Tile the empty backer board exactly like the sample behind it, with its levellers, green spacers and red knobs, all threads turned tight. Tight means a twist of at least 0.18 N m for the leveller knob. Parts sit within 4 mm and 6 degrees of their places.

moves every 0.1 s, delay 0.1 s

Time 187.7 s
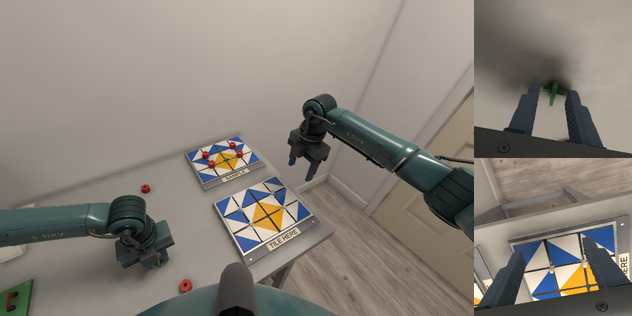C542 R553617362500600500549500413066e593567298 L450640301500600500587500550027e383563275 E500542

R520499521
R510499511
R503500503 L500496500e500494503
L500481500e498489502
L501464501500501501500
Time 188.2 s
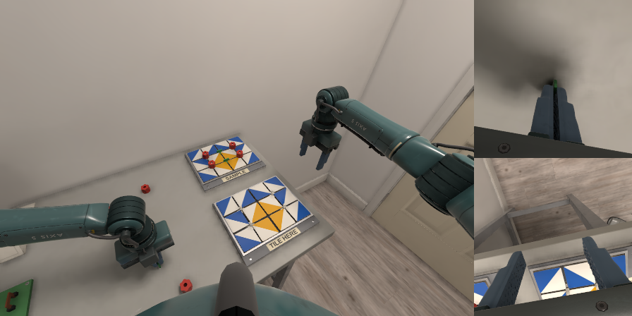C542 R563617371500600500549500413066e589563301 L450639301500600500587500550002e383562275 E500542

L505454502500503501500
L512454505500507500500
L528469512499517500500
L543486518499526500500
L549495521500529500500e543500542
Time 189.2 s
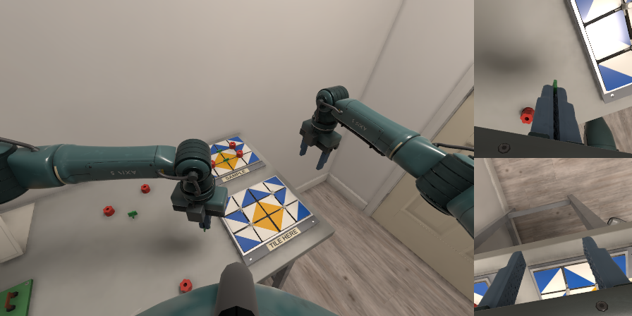C542 R563617371500600500549500413066e590563301 L484617316499600500598501480002e411556301 E500542

L550501521500530500500
L549501521500530500500
L549500522501530499500
L549500521501529499500
L539501517500524499500
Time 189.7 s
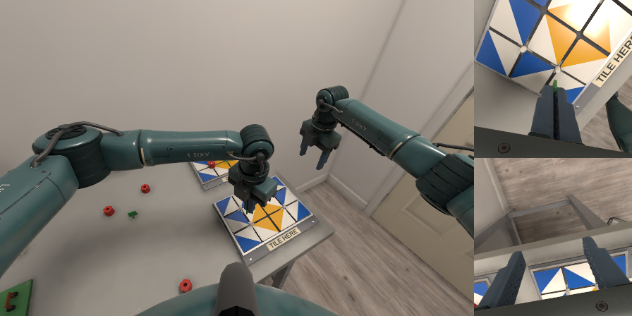C542 R563617371500600500549500413066e590563301 L512617328499600500571501429002e440555309 E500542

L527501512500517499500
L513500507501508499500
L504500502
L500500500500500500500
hold
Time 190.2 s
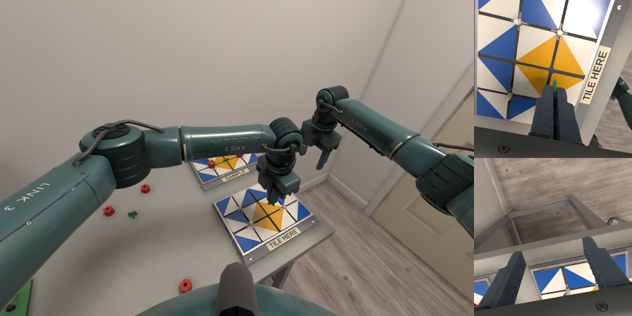C542 R563617371500600500549500413066e590563301 L525617333500600501549501413002e455554309 E500542

hold
L498517502
L497532503
L498532503
L500523501
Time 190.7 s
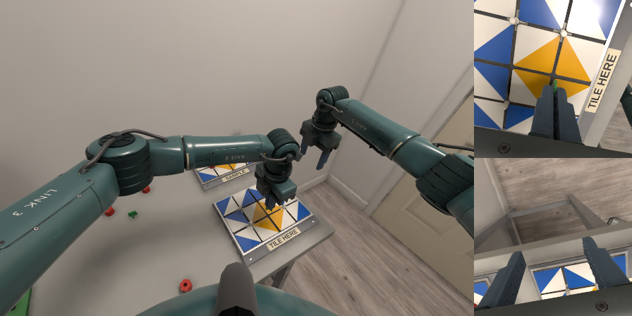C542 R563617371500600500549500413066e590563301 L524626334500600500549500413002e455558308 E500542

L500514500
L500507500
L500502500
hold
hold
L501503500
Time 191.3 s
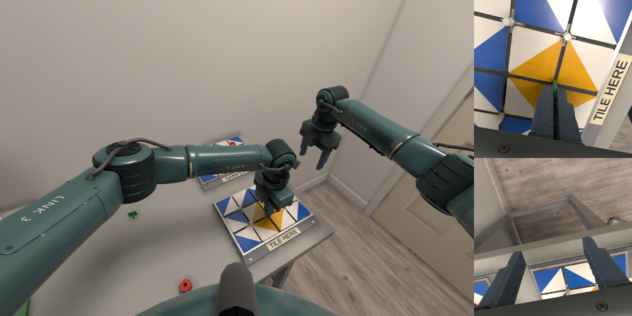C542 R563617371500600500549500413066e590563301 L524631334500600500549500413002e456561307 E500542

L501507500
L500507499
L500504500
L500503500
L500503500
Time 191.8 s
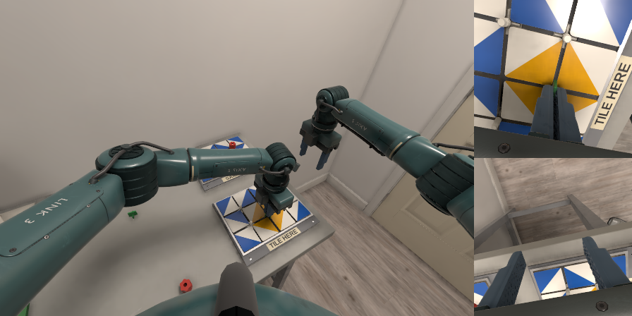C542 R563617371500600500549500413066e590563301 L524634334500600500549500413002e457563306 E500542

L500503500
L500503500
L500504500
L500504500
hold
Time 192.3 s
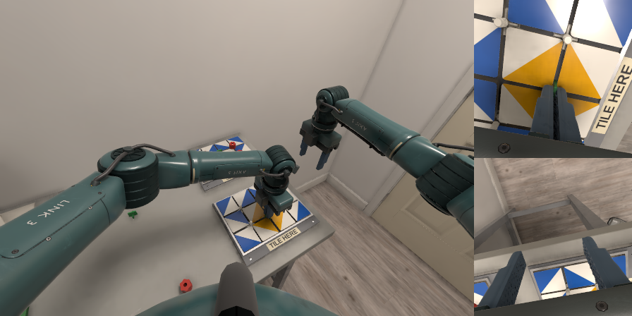C542 R563617371500600500549500413066e590563301 L524636334500600500549500413002e457564306 E500542

hold
hold
L500500500499500500528
R500500501
hold
L500497500
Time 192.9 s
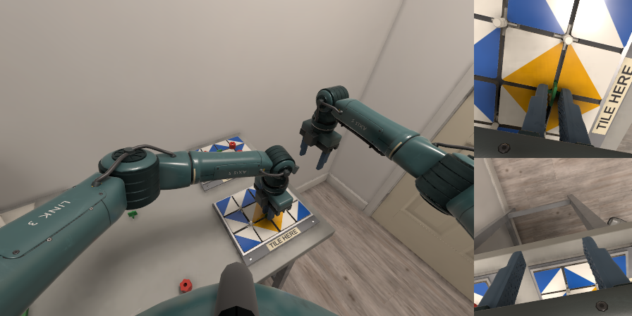C542 R563617371500600500549500413066e589563301 L524636334500600499549500413018e458564306 E500542

L500481500
L498464501
L487458501
L474461502500501500500
L459477503
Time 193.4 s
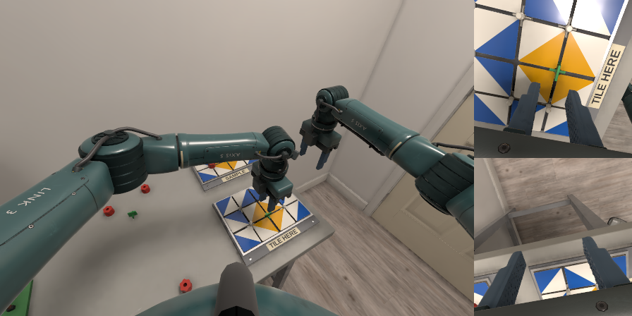C542 R563617371500600500549500413066e589563301 L520621335500600500549500413030e453557308 E500542

L448492503500502500500
L444500503500503500500
L444501503
L445501502499502500500
L443500503
